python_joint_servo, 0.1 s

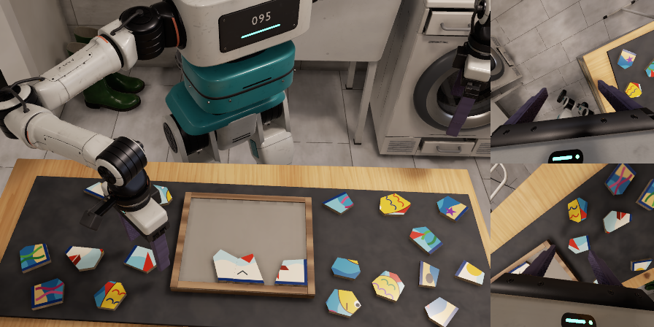R joints 82 73 -70 101 -90 101 102, 429 -414 71, 1 0 -100, -96 -27 -1, 84. L joints 114 58 -103 95 -77 97 78, 468 332 128, 0 0 -100, 66 -75 0, 128. Torso joints 357. Base. Camera 956 -490 916, -56 31 -76, 49 87 0
right.servo_j([1.424, 1.280, -1.222, 1.770, -1.574, 1.771, 1.780])
right.gripper.move(0.084)
left.servo_j([1.990, 1.008, -1.790, 1.655, -1.339, 1.691, 1.363])
left.gripper.move(0.128)
torso.move(0.357)
base.move(0.000, 0.000, 0.000)

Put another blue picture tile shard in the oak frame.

right.servo_j([1.393, 1.437, -1.209, 1.802, -1.550, 1.757, 1.460])
left.servo_j([1.991, 1.008, -1.790, 1.656, -1.340, 1.691, 1.364])
